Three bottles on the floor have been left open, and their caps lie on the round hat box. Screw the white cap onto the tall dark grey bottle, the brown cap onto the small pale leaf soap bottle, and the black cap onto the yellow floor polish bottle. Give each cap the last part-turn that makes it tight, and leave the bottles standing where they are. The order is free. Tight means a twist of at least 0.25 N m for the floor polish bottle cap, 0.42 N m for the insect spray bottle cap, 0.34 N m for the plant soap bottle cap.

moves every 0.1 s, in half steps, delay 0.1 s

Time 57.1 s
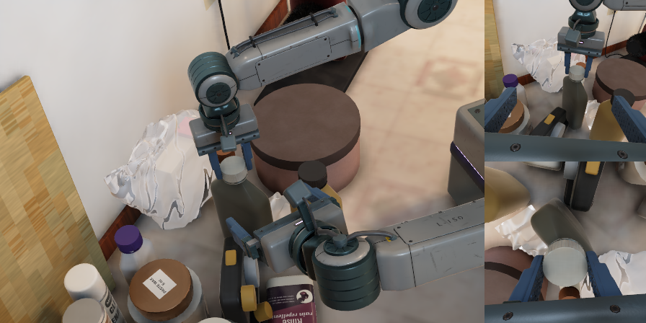C545 R466718455500600500404500473047e553650479 L484681401456538582589504546109e597656378

R496378498
R496358498
R499346498 L503498500500500500500
R500344497500502500500 L500508507
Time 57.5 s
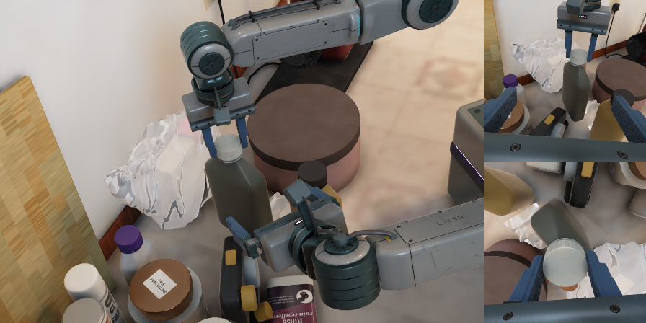C545 R466701455500600500404500473047e553650480 L485680402456538582589504546109e597656378

R501348494500504500500 L498518517500500497500
R505372484500512500500 L491534532
R507396470498520501500 L485544546502500496500
R513428450500530503500 L480552560502502496500
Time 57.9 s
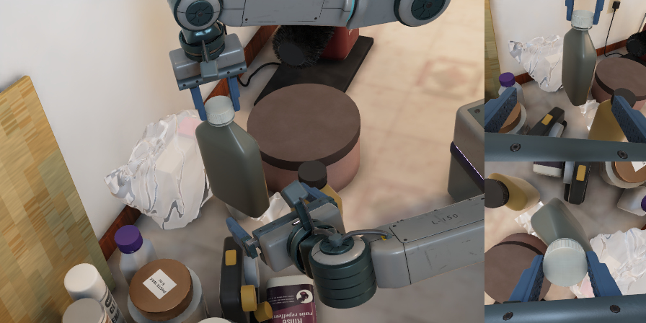C545 R466678454500600500403500477047e550648479 L484684405457538582589503546109e596655379

R517452435500538503500 L474552569
R522472419501542502500 L471546574
R526482411500540500500 L468538571499500498500
R526486408500534500500 L471530564
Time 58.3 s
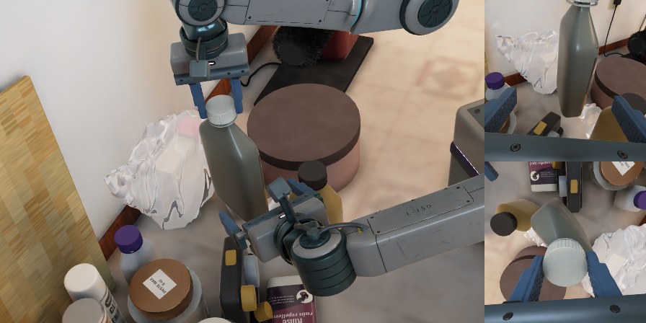C545 R469672443499600500400499498047e551646471 L479693416458538583589501545109e590651383

R525486416500524500500 L475524556
R520486433501514502500 L481518544
R516486451 L486510531
R508488471 L492502516
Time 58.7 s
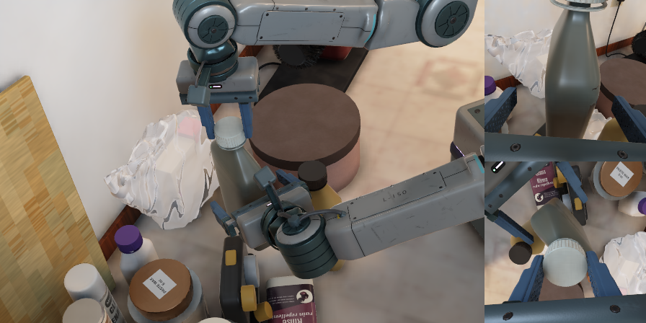C545 R473671430499600501401499511047e554645460 L475698426459538583589500545109e583646386

hold
hold
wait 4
R504488499500502500500 L503494500
hold
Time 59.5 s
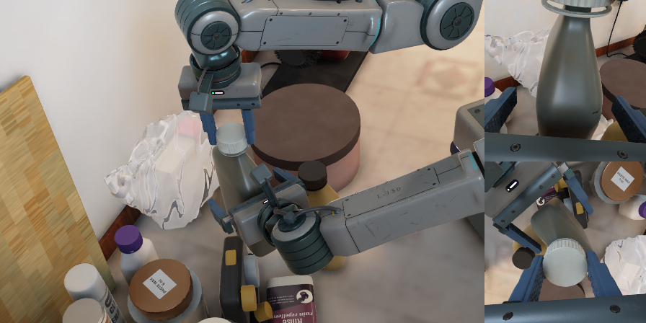C545 R473671428499600501401499511047e554644457 L474699427459539582589500545109e581644386

hold
R502490499 L502494499
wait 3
L503496500501500502460
L503496500501500502460
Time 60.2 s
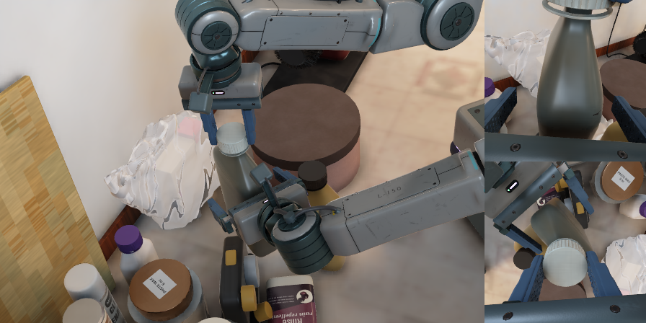C545 R474671427499600501401499512047e555644457 L474698427459539582589500545109e581644386

L503496500500500500460
hold
L502494499500500500460
L502494499500500500460
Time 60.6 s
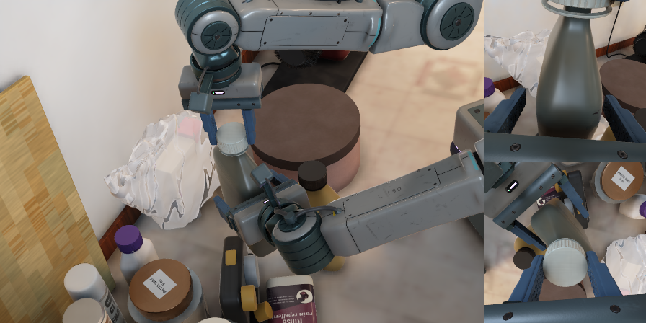C545 R474671427499600501401499512047e555644457 L474698427458539582589500545078e581644386

L502496499500500500460
L502496499500500500460
L503496500501500502460
L503496500501500502490
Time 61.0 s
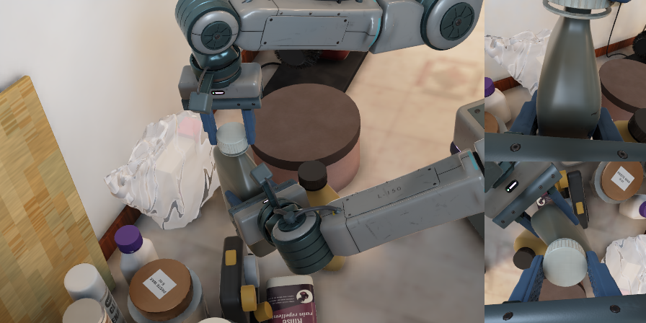C545 R473671427499600501401499512047e555644457 L474698427459539582589500545046e581644386

R502488499500506500500 L502496499500500500490
R502488499500534500500 L502496499500500500490
R502488499498562501500
R503488500498580501500
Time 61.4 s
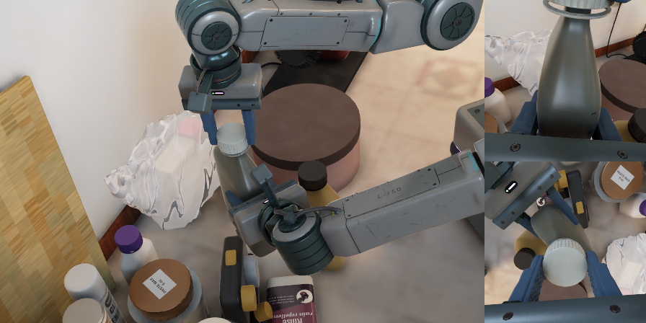C545 R473671427499600501401499517047e555644457 L474698427459538583589500545046e581644386

R503488500498580501500
R502488499498570501500
R502488499500556500500
R502488499500536500500 L500496500
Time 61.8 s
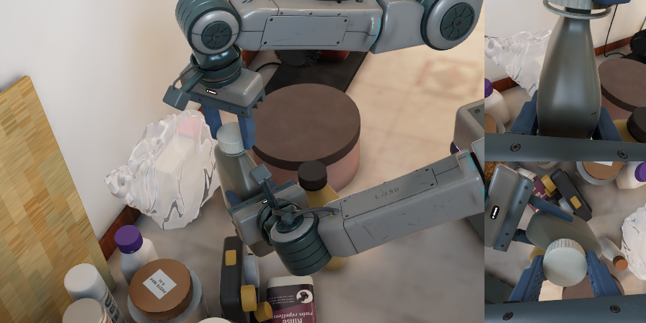C545 R474671427499600501417499555047e555644457 L474698427460539583590500543046e580643386

hold
R500488500500510503500
R500488500500508503500
hold
